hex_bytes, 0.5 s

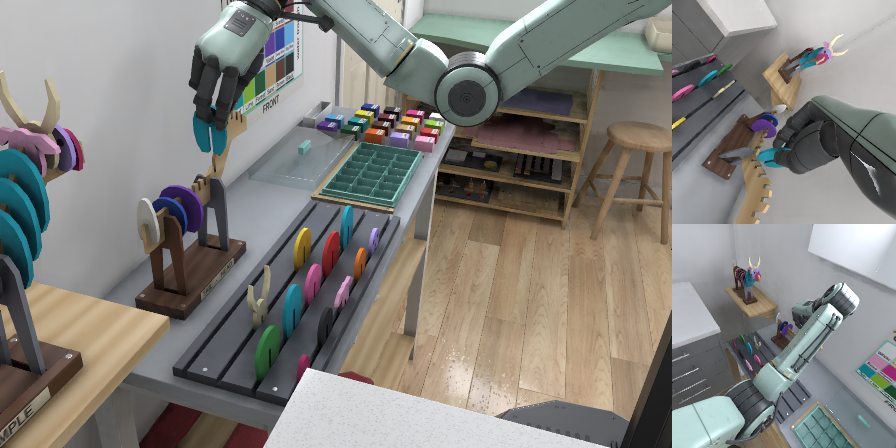R -170 340 922, -33 94 8, -35 -4 -94, 2, tips 19 45 149, 31 65 150, 8 67 149, -13 51 68. Base. Camera 580, 2 50 87, 100 -3 0

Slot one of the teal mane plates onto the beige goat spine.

8577F58CB7628158A5FEF800800800800800800800800800800800800800800800
